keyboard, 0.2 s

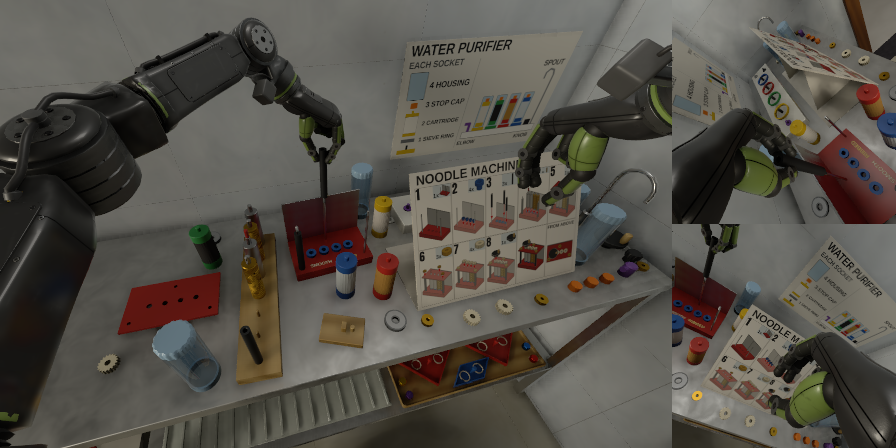R 269 228 308, 0 100 0, -15 0 99, 22, tips 15 28 124, 24 65 125, 6 66 125, -10 40 66, -21 39 60. L -29 308 526, 0 100 6, -99 0 -14, 7, tips 15 -36 124, 24 -58 126, 6 -57 124, -10 -43 56, -22 -42 51. Base. Head 2 43. Camera 1402, 0 69 72, 100 0 0

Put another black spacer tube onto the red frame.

L> a1 f5 x7
